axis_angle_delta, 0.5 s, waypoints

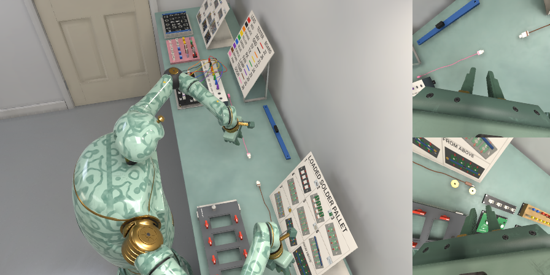R 492 -310 171, 29 -18 -94, 54 -78 32, 22. L 493 308 170, 29 19 -94, -54 -78 -32, 26. Base. Camera 191 -835 1448, 9 68 -73, 98 -19 -5

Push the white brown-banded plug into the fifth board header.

right position: 0.0 0.0 0.0
left position: 2.4 -7.9 -5.4; rotation: 0.59 0.50 -0.64 32.0
base: 0.0 0.0 0.0
